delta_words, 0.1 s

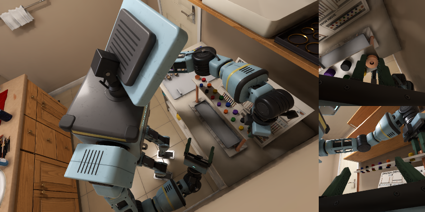R 51 710 227, 28 -68 68, 87 -13 -48, 99. L 253 635 245, 0 100 0, -27 0 -96, 25. Base. Camera 906, -17 82 54, 98 20 0

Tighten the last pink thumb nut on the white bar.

R right 0 L up 1 cw 27 close 25 B500500500
